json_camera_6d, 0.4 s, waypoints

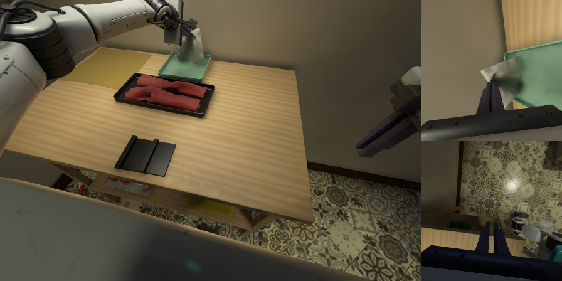R 364 19 380, -1 59 81, -23 79 -57, 11. L -96 -446 671, 20 -36 91, -12 92 38, 2. Base. Head 14 54. Camera 423, 0 -58 -81
{"right": {"position": [0.364, 0.019, 0.380], "rotation": [0.972, 0.192, -0.133, -0.234, 0.786, -0.573], "gripper": 0.011}, "left": {"position": [-0.096, -0.446, 0.671], "rotation": [0.972, 0.189, -0.137, -0.124, 0.916, 0.383], "gripper": 0.002}, "base": [0.000, 0.000, 0.000], "head": [0.251, 0.948]}

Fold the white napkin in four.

{"right": {"position": [0.364, 0.020, 0.380], "rotation": [0.972, 0.192, -0.133, -0.234, 0.786, -0.573], "gripper": 0.011}, "left": {"position": [-0.096, -0.447, 0.673], "rotation": [0.972, 0.189, -0.136, -0.124, 0.914, 0.387], "gripper": 0.000}, "base": [0.000, 0.000, 0.000], "head": [0.251, 0.948]}
